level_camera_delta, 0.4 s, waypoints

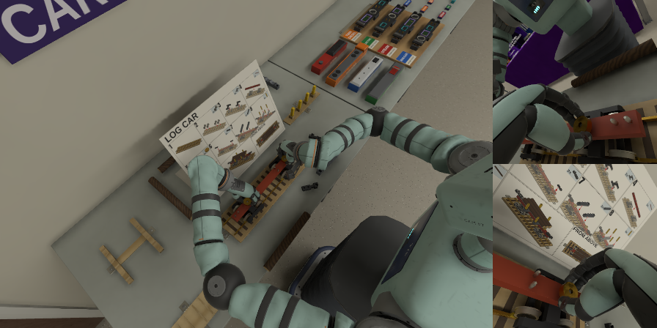R 98 776 458, -4 100 5, -48 -6 88, 17, tips 13 25 103, 20 54 105, 4 56 104. L -32 777 309, 7 100 0, -99 7 10, 17, tips 13 -26 104, 20 -56 105, 6 -54 104. Base. Camera 1711, -4 87 49, 100 4 0

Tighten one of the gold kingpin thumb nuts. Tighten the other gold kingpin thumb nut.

R499497500502480500505t500497500i500503500m500503500 L498497500499477500504t500503500i500497500m500497501 B500500500
